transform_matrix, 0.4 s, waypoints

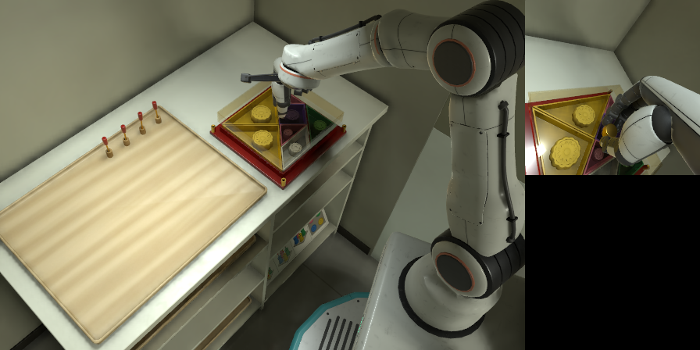R 536 -362 112, 0 0 -100, 36 -93 0, 17, tips 22 46 176, 34 85 178, 8 85 177, -15 61 80, -31 59 72. Base. Camera 277 496 1044, 19 -55 -81, -92 -38 4
matrix: 0.933 0.360 0.001 0.536 0.360 -0.933 0.001 -0.362 0.001 -0.001 -1.000 0.112; gripper: 0.017; thumb: 0.022 0.046 0.176; index: 0.034 0.085 0.178; middle: 0.008 0.085 0.177; ring: -0.015 0.061 0.080; little: -0.031 0.059 0.072
base: 0.000 0.000 0.000

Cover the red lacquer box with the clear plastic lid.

matrix: 0.936 0.351 -0.002 0.537 0.351 -0.936 -0.006 -0.362 -0.004 0.005 -1.000 0.104; gripper: 0.003; thumb: 0.025 0.074 0.166; index: 0.031 0.070 0.173; middle: 0.008 0.073 0.172; little: -0.030 0.059 0.073
base: 0.000 0.001 0.000
